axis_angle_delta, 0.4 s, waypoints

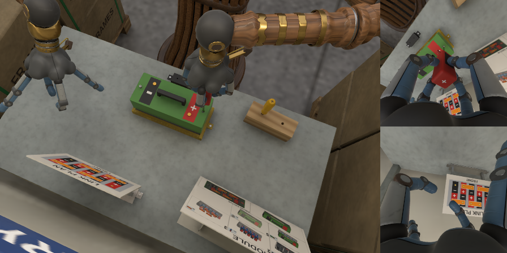R 784 -213 1097, 54 3 -84, 46 82 33, 48, tips 0 -34 162, 143 0 160, 0 34 163, -143 0 160. L 584 211 1134, 0 -1 -100, -4 100 -1, 35, tips 0 26 177, 25 -3 177, -5 -28 178, -29 2 178. Base. Camera 941 303 1897, -29 -12 -95, -38 92 0

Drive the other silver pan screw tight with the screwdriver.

right position: -0.1 0.1 0.0; rotation: -0.36 0.92 -0.14 0.7; gripper: 4.7; thumb: 0.0 -0.1 0.0; index: 0.3 0.0 -0.3; middle: 0.0 0.0 0.0; ring: -0.4 0.0 -0.4
left position: -0.2 0.0 0.2; rotation: 0.02 0.01 1.00 8.2; gripper: 1.9; thumb: -0.2 -2.6 -1.5; index: -3.5 1.5 -2.5; middle: 1.5 4.0 -2.7; ring: 4.3 -1.4 -3.1
base: 0.0 0.0 0.0
